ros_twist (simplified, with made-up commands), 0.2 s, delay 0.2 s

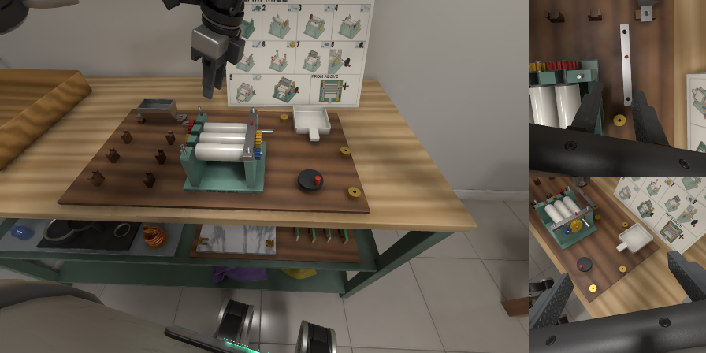R 420 -173 1146, 40 64 -66, 91 -31 26, 110. L 512 235 948, 2 33 -94, 100 -7 0, 34. Base. Head 14 50. Camera 115 19 1166, 62 16 -77, 24 -97 0

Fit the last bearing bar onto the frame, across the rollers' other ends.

right_twist: {linear: {x: 0.000, y: 0.000, z: 0.000}, angular: {x: 0.00, y: 0.00, z: 0.00}}
right_gripper: {position: 0.110}
left_twist: {linear: {x: 0.026, y: 0.026, z: -0.129}, angular: {x: -0.09, y: -0.02, z: 0.31}}
left_gripper: {position: 0.034}
cmd_vel: {linear: {x: 0.000, y: 0.000}, angular: {z: 0.00}}
head: {pan: 0.00, tilt: 0.00}
